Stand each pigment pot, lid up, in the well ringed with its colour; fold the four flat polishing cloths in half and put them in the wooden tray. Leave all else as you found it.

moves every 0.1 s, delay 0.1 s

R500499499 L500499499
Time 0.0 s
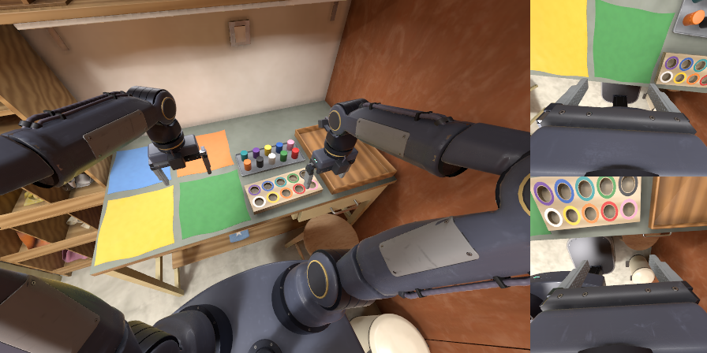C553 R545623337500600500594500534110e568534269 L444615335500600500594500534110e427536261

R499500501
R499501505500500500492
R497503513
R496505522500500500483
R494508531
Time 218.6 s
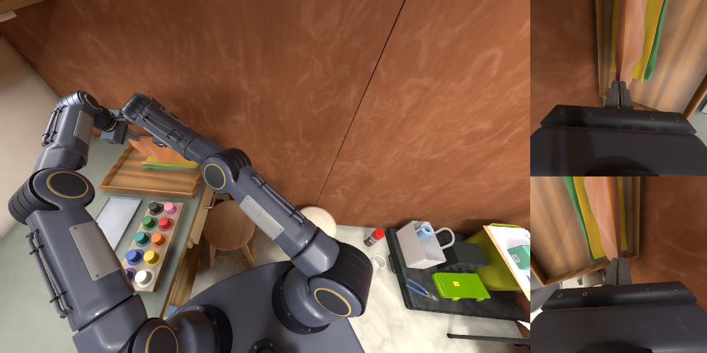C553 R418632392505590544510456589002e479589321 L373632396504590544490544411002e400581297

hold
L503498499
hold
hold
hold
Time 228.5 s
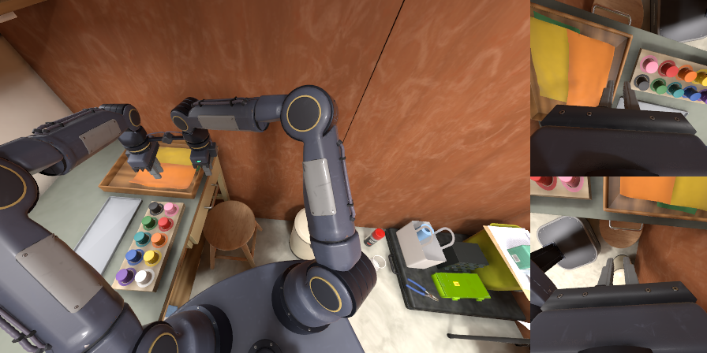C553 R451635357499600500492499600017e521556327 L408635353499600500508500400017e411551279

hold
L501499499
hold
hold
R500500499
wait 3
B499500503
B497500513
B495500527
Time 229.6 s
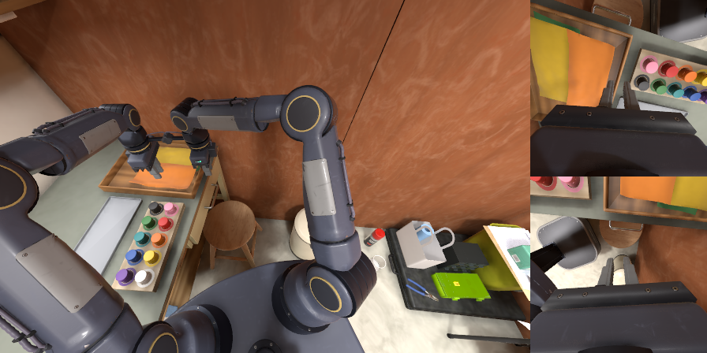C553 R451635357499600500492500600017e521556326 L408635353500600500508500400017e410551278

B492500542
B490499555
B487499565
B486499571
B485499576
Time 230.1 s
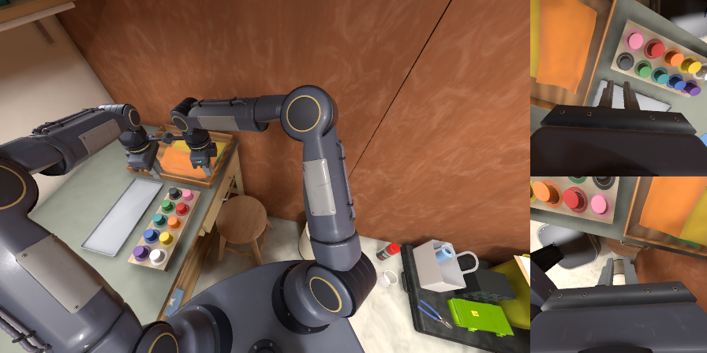C553 R451635356499600500492500600017e521556327 L408635353499600500508500400017e411550278

B486499578
B486499577
B487499571
R501499499 B487499564
B490500552
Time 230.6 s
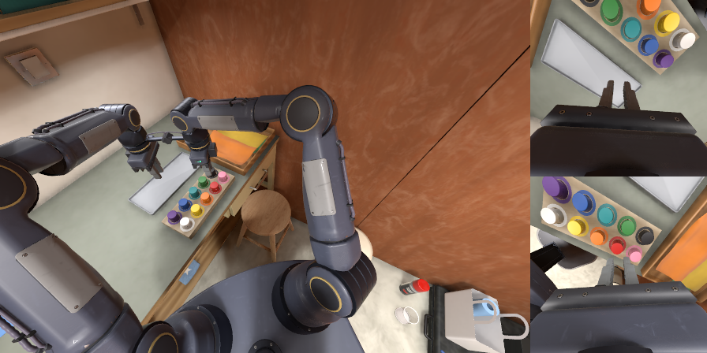C553 R451635357500600500492499600017e521556327 L408635353500600500508500400017e411551279

B492500539
B495500525
L501499500500500500500 B498500512
B501501508
B502502516
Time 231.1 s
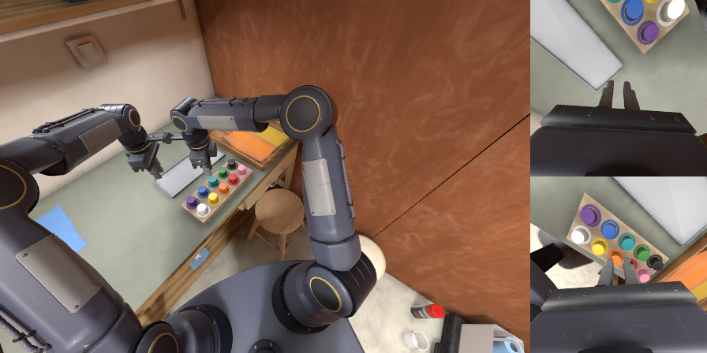C553 R451635357500600501492499600017e521556327 L408635354500600501508501400017e410551279

L500500499 B503504529
B505505541
B506506551
B506507560
B507509568
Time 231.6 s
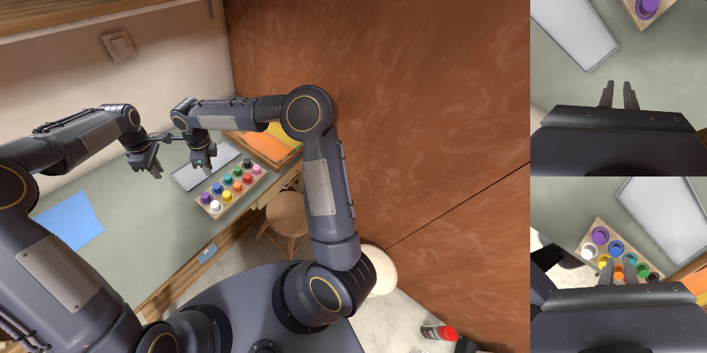C553 R451635357499600500492500600017e519556327 L408635353500600500508500400017e409551277

B508510576
B508510580
B508510582
B509511581
B509511580
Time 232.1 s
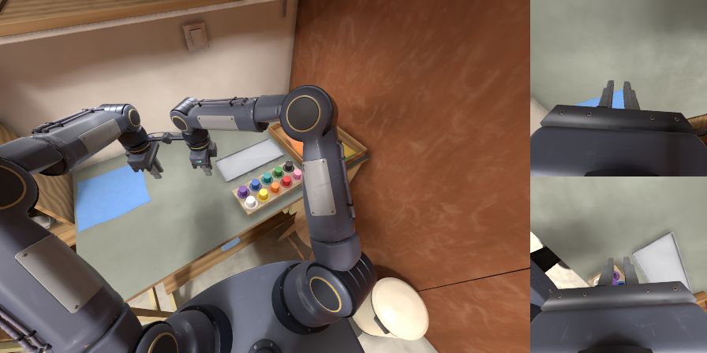C553 R451635357499600500492499600017e518556328 L408635353500600500508500400017e409551276

B508510577
B507509573
B506508565
B506507558
B505506547
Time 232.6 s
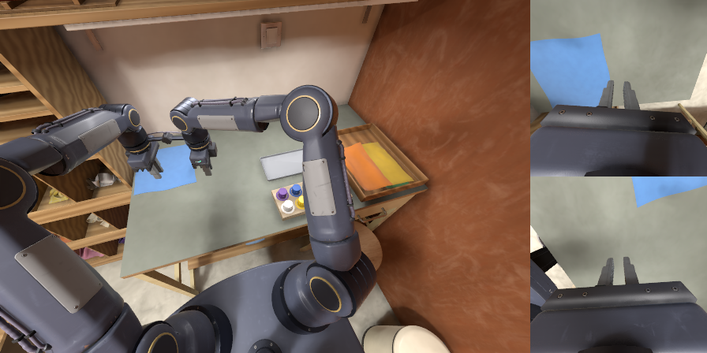C553 R451635356500600501492499600017e519556327 L408635353500600500508500400017e410551277

B504505538
B503503526
B502501513
hold
hold
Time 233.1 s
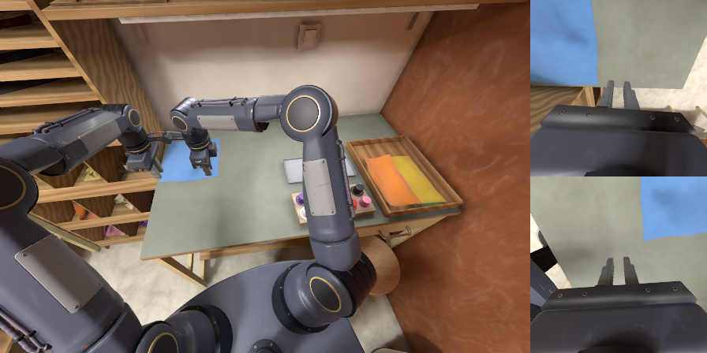C553 R451635357500600501492499600017e521556327 L408635353500600500508500400017e411551279

hold
hold
hold
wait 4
R500501501 L500501501
R499503503 L500502503
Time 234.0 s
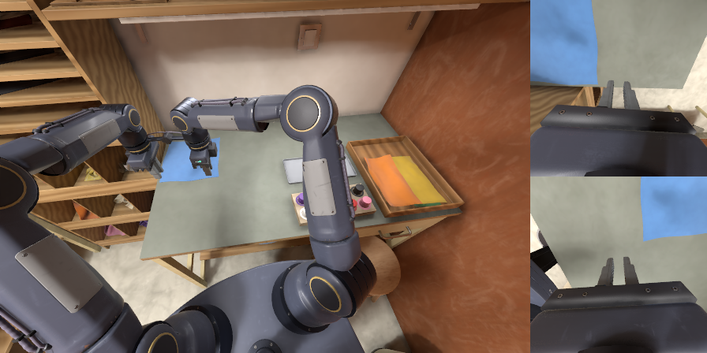C553 R451635357499600501492499600017e521556327 L408635354500600500508500400017e411551279

R498506507 L499506506
R497509510 L498509509
R496512514 L496513513
R494516518500499500500 L495515517500499500500
R492519522 L495519520
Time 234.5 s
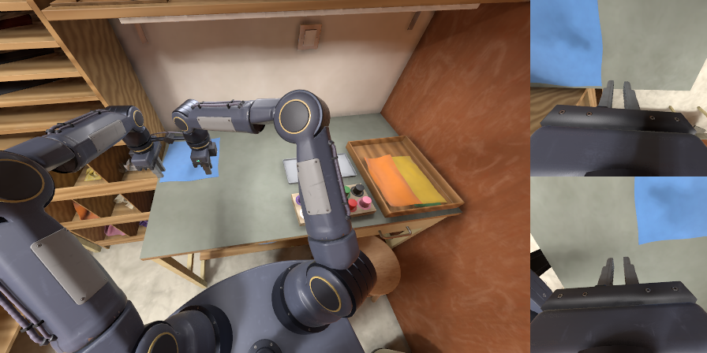C553 R449640362499600500492500600017e519559329 L407640358500600500508500400017e410554283

R492521523 L495521522
R492521524 L494522523
R492521524501499500500 L494521523501499500500
R492522524 L494521522
R492522522 L494521520
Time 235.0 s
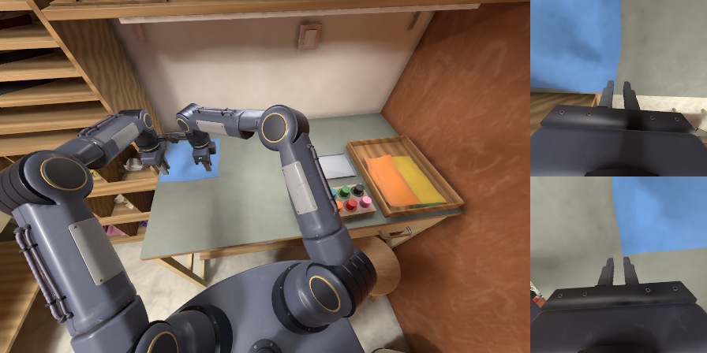C553 R444651374500600500491500600017e511571335 L404651370500600500510500400017e410566294

R494521517 L496522516
R496521511 L498522511500499501500
R498519506 L499519506
R500516503500499501500 L500516502
R500511500 L500511500
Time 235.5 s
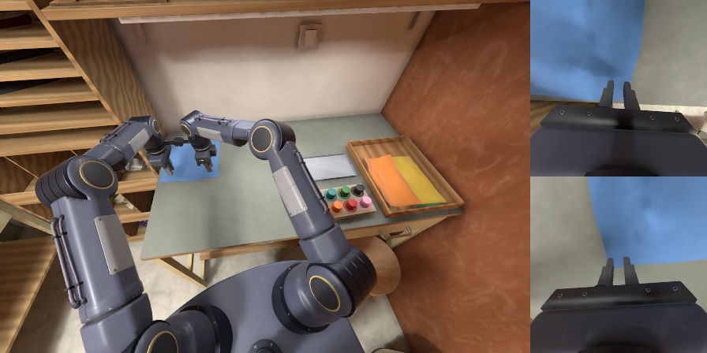C553 R442663381500600500490500600017e505583338 L402663377499600500511500401017e411578303

R500507500 L501507499
hold
R501500499 L500500499
hold
hold
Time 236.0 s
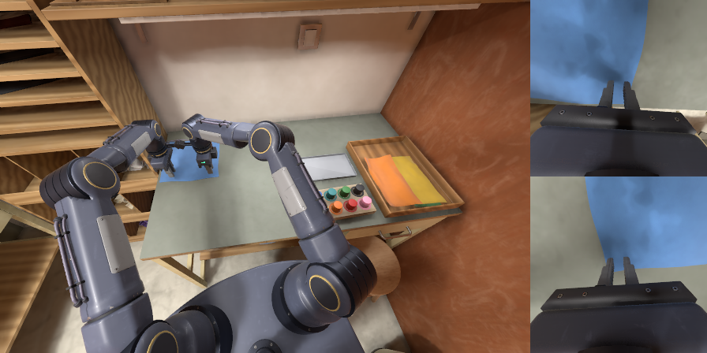C553 R442665382499600500490500599017e505584339 L401665377499600500511500401017e411579303

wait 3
L501499498
hold
hold
L500499499
hold
R501500499 L500500499
R501502499 L501501499
R501503499 L501503499
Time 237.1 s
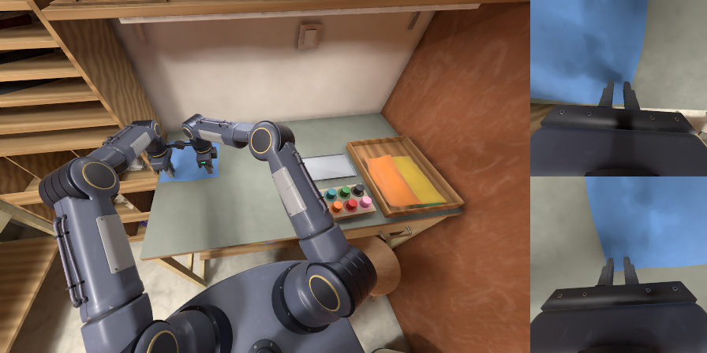C553 R442665382499600500490500599017e505584339 L401665377499600500511500401017e411579303

R501505499 L501505499
R501505499 L500505499
R501506499 L500506499
R501505500 L500505500
R501504500 L501504499
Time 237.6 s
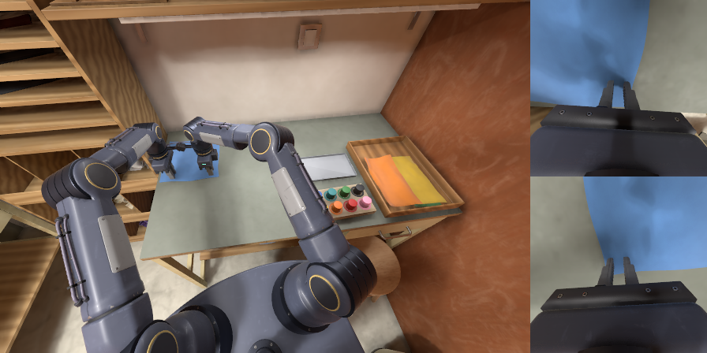C553 R442668382499600500490500599017e504585339 L401668377499600500511500401017e410581304

L501502499
hold
hold
R501501499
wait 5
R501501498 L501501498
R501501496 L502501496
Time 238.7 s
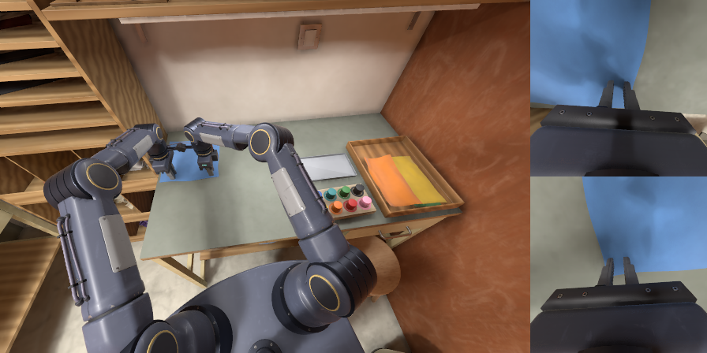C553 R442668382499600500490500599017e504585339 L401668377499600500511500401017e410581304

R502501493 L502501493
R502501489 L503501489
R503501485 L503501485
R503501483 L503501483
R503501482 L503501482
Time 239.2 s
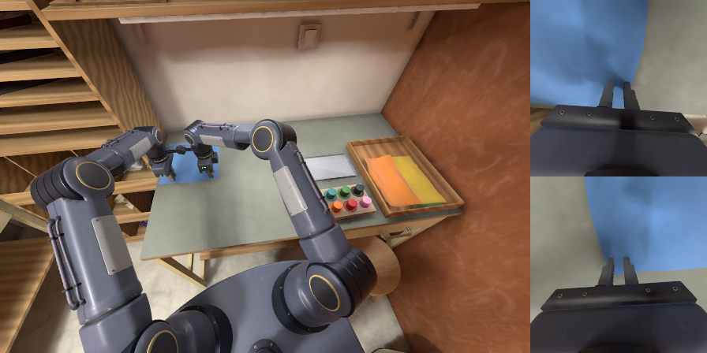C553 R443668377499600501490499599017e506581338 L402668372499600501511501401017e409576301

R503502481 L503501481
R503502481 L503501482
R503502481 L504501482
R503502481 L504501481
R504502480e504495499 L504501481
